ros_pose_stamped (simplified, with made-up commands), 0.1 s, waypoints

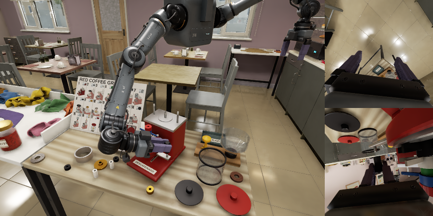R 390 -582 912, 40 85 -33, -90 43 0, 24. L 541 171 1173, 0 0 -100, 87 -50 0, 94. Base. Camera 750 -943 1344, -64 61 -47, 68 73 1
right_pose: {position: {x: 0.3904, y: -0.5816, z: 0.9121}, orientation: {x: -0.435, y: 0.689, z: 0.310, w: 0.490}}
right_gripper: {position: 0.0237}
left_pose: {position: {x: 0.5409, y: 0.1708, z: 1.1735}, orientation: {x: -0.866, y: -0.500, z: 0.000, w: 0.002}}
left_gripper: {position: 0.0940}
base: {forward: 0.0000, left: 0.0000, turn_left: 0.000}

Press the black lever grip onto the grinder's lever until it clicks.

right_pose: {position: {x: 0.3913, y: -0.5830, z: 0.9090}, orientation: {x: -0.436, y: 0.691, z: 0.308, w: 0.488}}
right_gripper: {position: 0.0119}
left_pose: {position: {x: 0.5406, y: 0.1693, z: 1.1725}, orientation: {x: -0.866, y: -0.500, z: 0.003, w: -0.001}}
base: {forward: -0.0003, left: -0.0003, turn_left: 0.000}
